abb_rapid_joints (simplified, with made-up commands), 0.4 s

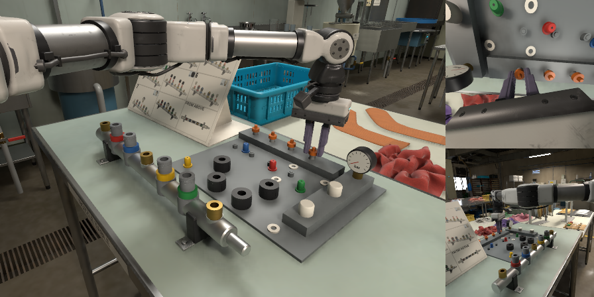R joints -23 88 91 67 91 88 129, 866 -116 49, -1 0 -100, -13 99 0, 20. Torso joints 673. Base. Camera 262 -335 351, 70 56 -45, 63 -78 1
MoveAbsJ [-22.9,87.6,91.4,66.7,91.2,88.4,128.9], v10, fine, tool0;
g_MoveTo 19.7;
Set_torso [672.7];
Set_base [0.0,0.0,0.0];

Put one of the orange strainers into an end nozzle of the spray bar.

MoveAbsJ [-27.8,90.7,89.5,76.3,89.0,91.2,124.3], v150, fine, tool0;
g_MoveTo 13.8;
Set_base [0.1,0.0,0.0];
